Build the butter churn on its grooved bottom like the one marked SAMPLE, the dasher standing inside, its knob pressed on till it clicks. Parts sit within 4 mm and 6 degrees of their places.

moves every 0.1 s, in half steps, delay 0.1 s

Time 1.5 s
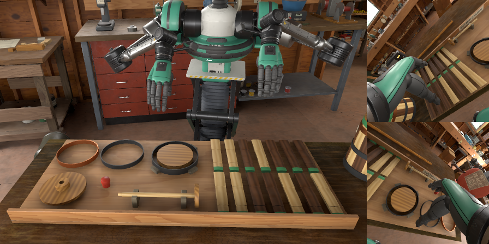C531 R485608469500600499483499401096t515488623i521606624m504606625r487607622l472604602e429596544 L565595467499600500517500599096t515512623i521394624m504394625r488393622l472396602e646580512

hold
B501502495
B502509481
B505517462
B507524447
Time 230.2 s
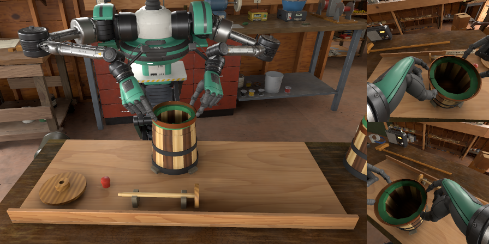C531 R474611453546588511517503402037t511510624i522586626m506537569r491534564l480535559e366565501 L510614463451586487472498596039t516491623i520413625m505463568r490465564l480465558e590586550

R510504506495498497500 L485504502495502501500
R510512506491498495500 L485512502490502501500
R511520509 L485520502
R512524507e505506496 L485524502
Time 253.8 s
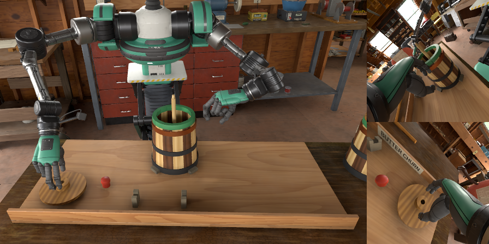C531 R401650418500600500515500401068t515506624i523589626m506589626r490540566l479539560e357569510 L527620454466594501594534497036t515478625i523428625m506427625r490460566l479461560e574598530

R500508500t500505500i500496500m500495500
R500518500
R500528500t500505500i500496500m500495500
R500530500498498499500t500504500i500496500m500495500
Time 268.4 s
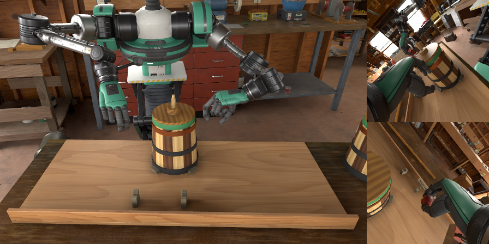C531 R454609435499600499537500407016t516530624i525562626m506561625r490540557l479540552e369554500 L527620454466594501594534498036t515478625i523428625m506427625r490460566l479461560e574599529

R589420553501492498500r500502499l500501499
R601440561500490500500
R606454564500490500500
R603462562500492500500e570468477
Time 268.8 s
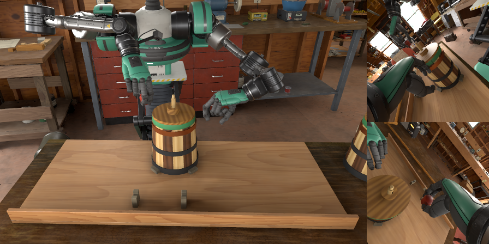C531 R475593448499600499544499410016t516530624i525562626m506561625r490542556l478541551e382544495 L527620454466594501594534498036t515478625i523428625m506427625r490460566l479461560e574599529

R586474554500492500500e564472482
R568486543500494500500e552482487
R545500529500496500500e537496489
R527502516e519496495
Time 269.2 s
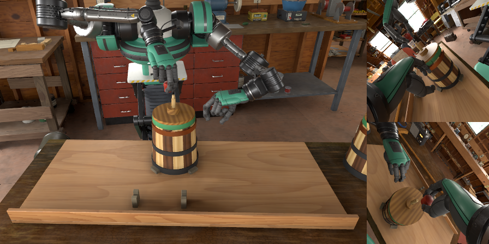C531 R490590458499600499547499412016t516530624i525562626m506561625r490542556l478541551e393540492 L527620454466594501594534497036t515478625i523428625m506427625r490460566l479461560e574599530

R512502507501498498500
R503500502
hold
hold
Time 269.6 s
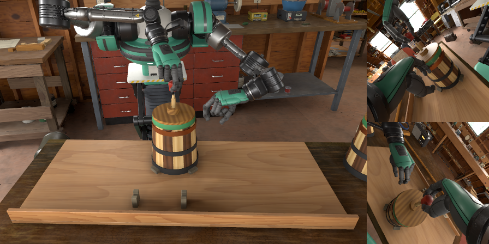C531 R491590458500600499548499412016t516530624i525562626m506561625r490542556l478541551e394539492 L527620454466594501594534497036t515478625i523428625m506427625r490460566l479461560e574599530

hold
R500508500498500499500
R501516503498500496500
R499520502
R497516501
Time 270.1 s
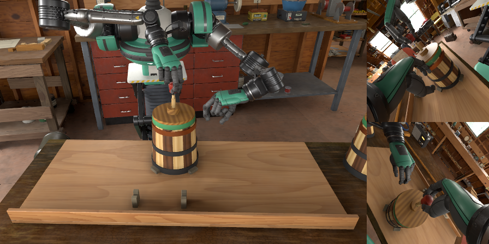C531 R492592459501600498548498412016t516530624i525562626m506561625r490542556l478541551e394540492 L527620454466594501594534498036t515478625i523428625m506427625r490460566l479461560e574599530

R500512500
R500510500
R500510500
R500510500
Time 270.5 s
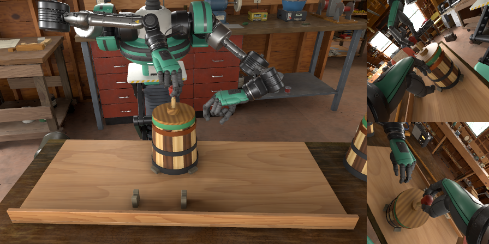C531 R491595458501600498548498412016t516530624i525562626m506561625r490542556l478541551e393542491 L527620454466594501594534498036t515478625i523428625m506427625r490460566l479461560e574599530

hold
hold
hold
R499504502t501517495i497489497m500492497
R500506500t500506499i499496499m500497499
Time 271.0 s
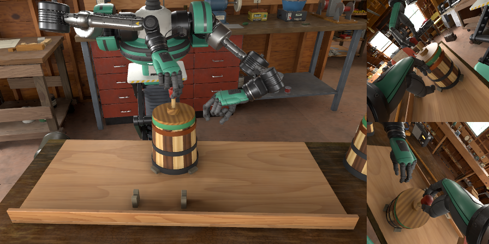C531 R492596458501600498548498412016t516530624i525562626m506561625r490542556l478541551e393542491 L527620454466594501594534498036t515478625i523428625m506427625r490460566l479461560e574599530

R500506500t500499500i500501500m500501500
Rt500499500
Rt500499500i500502500m500502500
Rt500499500i500502500m500502500
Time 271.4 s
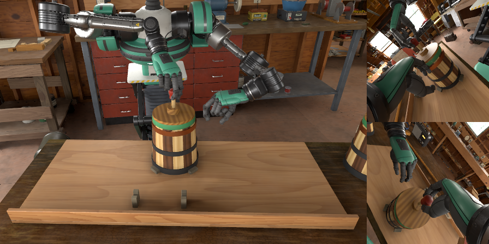C531 R492597458501600498548498412020t515528624i525564626m506562625r490542556l478541551e393543491 L527620454466594501594534498036t515478625i523428625m506427625r490460566l479461560e574599530

Rt500495500i500507500m500507500r500499501l500499501
R500496500t500491500i499510499m500510500r500499504l501498503
R499478502499500502500t500494500i499507499l501498505
R499460502501500503500t500498500r500499507
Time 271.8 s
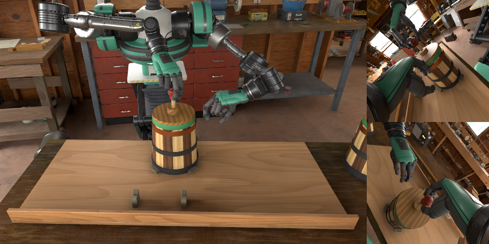C531 R492597458501600498548498412032t515523624i525570626m506569625r490541558l478540552e393543491 L527620454466594501594534498036t515478625i523428625m506427625r490460566l479461560e574599530

R502456501m501501500r500499505e505476508
R502464501r500499504l500500502
R500478500i500499500r500500502
Rl500500502
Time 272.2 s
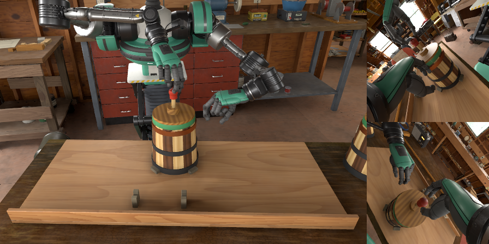C531 R492589459500600498548499412037t515521624i524573625m506573625r490540565l479539557e394539492 L527620454466594501594534497036t515478625i523428625m506427625r490460566l479461560e574599530

R500498500r500500501
Rl500500502
Rt500503500i500497500m500497500
Rt500505500i500495500m500495500
Rt500505500i500495500m500495500
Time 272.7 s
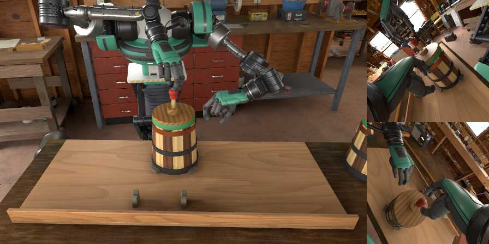C531 R492588458500600498548499412034t515523624i524571625m507571625r490540566l478539559e394539492 L527620454466594501594534498036t515478625i523428625m506427625r490460566l479461560e574599530

Rt500504500i500495500m500495500
Rt500504500i500495500m500495500
Rt500504500i500495500m500495500
Rt500504500i500495500m500495500
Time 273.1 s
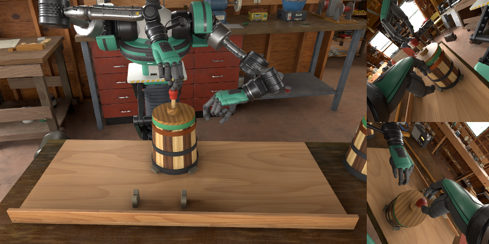C531 R492588458500600498548499412023t515527624i524565625m507565625r490540566l478539560e394539492 L527620454466594501594534498036t515478625i523428625m506427625r490460566l479461560e574599530

Rt500504500i500495500m500495500
Rt500504500i500495500m500495500
Rt500505500i500494500m500495500
Rt499505500i500494500m500495500
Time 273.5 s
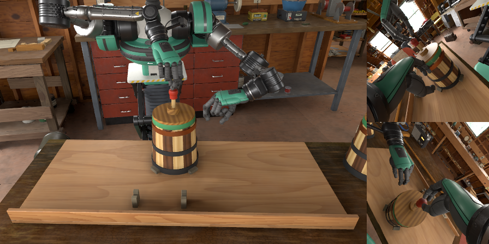C531 R492588459500600498548499412010t516533624i524558626m507558625r490540566l478539560e394539492 L527620454466594501594534498036t515478625i523428625m506427625r490460566l479461560e574599530

Rt499505500i500494500m500494500
Rt500505500i500495500m500494500
Rt500505500
Ri499498499m500499499
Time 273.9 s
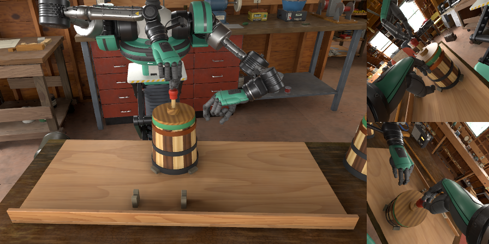C531 R492588459500600498548499412000t515538625i524552626m507552626r490540566l478539560e394539492 L527620454466594501594534498036t515478625i523428625m506427625r490460566l479461560e574599530

R500502500t501510496i498495497m499495497r500500499l501500499
R500506500t502521491i497490495m499490494r500500497l501501498
R499510502t502518493i498492497m499491496l501501497
R499510502t501508497i499496499m499496498r500500497
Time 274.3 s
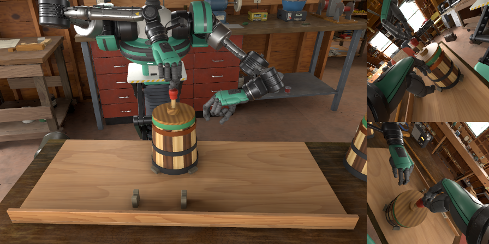C531 R492589458500600498548499412000t515543624i524549625m507550625r490540564l479539558e394539492 L527620454466594501594534498036t515478625i523428625m506427625r490460566l479461560e574599530

R499514502501500503500t501508497r500500497l501500498
R498520499t503524489i496488495m498489494r500500497l500500498
R498524499t506537478i494481490m498482489r500500497l500500498
R498528499t506538476m497482488r500500497l500500498
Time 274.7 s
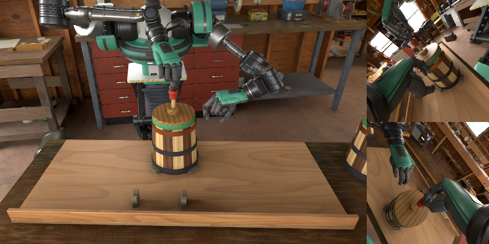C531 R492590459500600498548498412000t515543624i524549625m508549624r490540561l479540555e394539492 L527620455466594501594534497036t515478625i523428625m506427625r490460566l479461560e574599530

Rt504532481i495484491m497486491l500501498
Rt505536478i494481490m498485490r500501498l500501498
Rt506536478
Rt505531483i495484492m499487492l500501498
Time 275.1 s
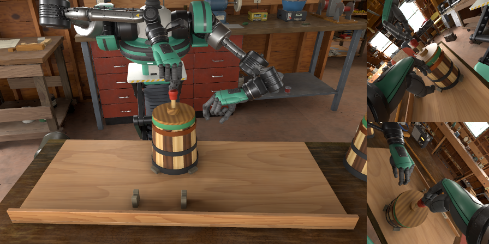C531 R492590459500600498548498412000t515545623i524548625m506546623r491541558l479541552e394539492 L527620455466594501594534497036t515478625i523428625m506427625r490460566l479461560e574599530

R497524498t504528485i495486493m499489493r499501499l500501499 L502500497t500502500i500498500m500498500
R497514498t502514493i499497498m500500498r499500501l500500501 L507490500t500508500i500492500m500493500
R495496497t500486501i501518502m501522502r500498503l501498505 L518480501t500512500i500488500m500489500
R495470497t499465503i500529502m501533503r500499505l500498504 L547476507m500491500
R490444501t499464503i500528501m500527502r500500504l500499506 L572478515
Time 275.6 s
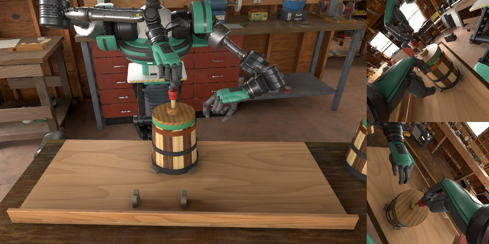C531 R491589459499600499548499412003t515541622i525558626m506559625r490540560l479540554e394539492 L529617455466594501594534497054t515487625i523418626m506419625r490460566l479461560e576597530

R469438512i499520499m500518500r500500503l500499504e473478519 L577484520
R444452520m500508499r500500502e444484527 L561494518
R412474526r500500502e416500536 L534498509
R391490530r500500502e398514546
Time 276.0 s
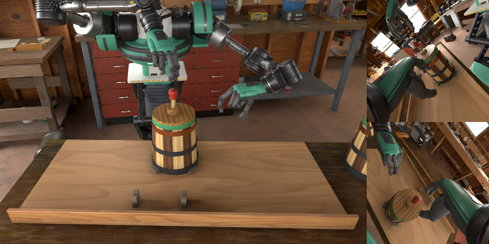C531 R484578461499600498548499412059t515510625i524584626m506584625r490540564l478539559e384536497 L544615458465594501594535498060t515491625i523416625m506416625r490460566l479461560e579595533

R382498534e392524556 L498500499
R389500534e400528561
R415500529r500501501e424526553
R444500520e450522537
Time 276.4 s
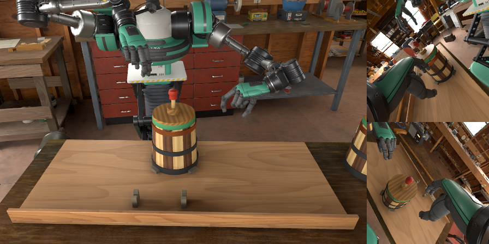C531 R461578468500600498548499412060t515510625i524585626m507584625r490540565l478539559e364541509 L544615458466594501594534498060t515491625i523416625m506416625r490460566l479461560e579595533

R472500509e473510521
hold
hold
R502500501500500500500
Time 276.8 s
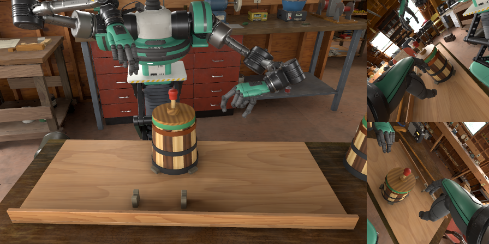C531 R455578469499600498548499412060t515510625i524585626m507584625r490540566l478539559e361543511 L544615458466594501594534498060t515491625i523416625m506416625r490460566l479461560e579595533

hold
R500500500
hold
hold
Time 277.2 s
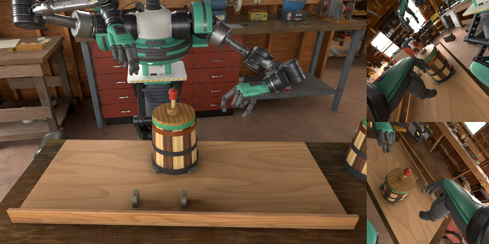C531 R456578469499600498548499412060t515510625i524585626m507584625r490540566l478539559e361543511 L544615458466594501594534498060t515491625i523416625m506416625r490460566l479461560e579595533

hold
hold
hold
hold
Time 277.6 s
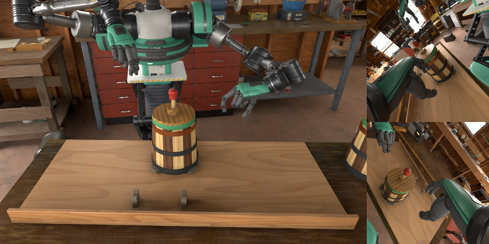C531 R456578469499600498548499412060t515510625i524585626m507584625r490540566l478539559e361543511 L544615458466594501594534498060t515491625i523416625m506416625r490460566l479461560e579595533

hold
hold
hold
hold
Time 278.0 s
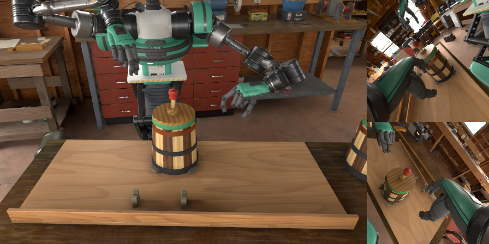C531 R456578469499600498548499412060t515510625i524585626m507584625r490540566l478539559e361543511 L544615458466594501594534498060t515491625i523416625m506416625r490460566l479461560e579595533

done
